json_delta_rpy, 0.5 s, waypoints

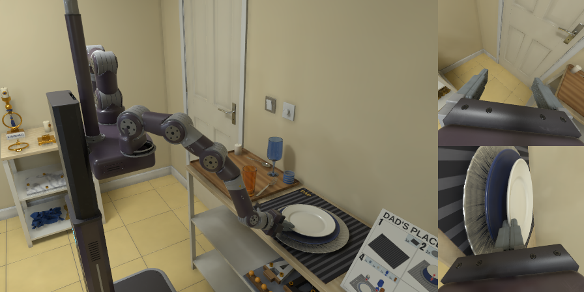R 557 -511 842, 88 -12 -47, 46 -5 88, 5. L 220 526 1094, 73 45 -51, 55 -84 3, 94. Base. Camera -253 -1268 1674, 48 78 -40, 85 -53 0

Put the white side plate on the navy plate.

{"right": {"position": {"x": -0.1, "y": 0.2, "z": -0.9}, "rotation": {"roll": 0.3, "pitch": 0.5, "yaw": 0.0}, "grip": 0.21}, "left": {"position": {"x": 0.1, "y": -0.1, "z": 0.1}, "rotation": {"roll": -0.1, "pitch": 0.0, "yaw": 0.0}}}
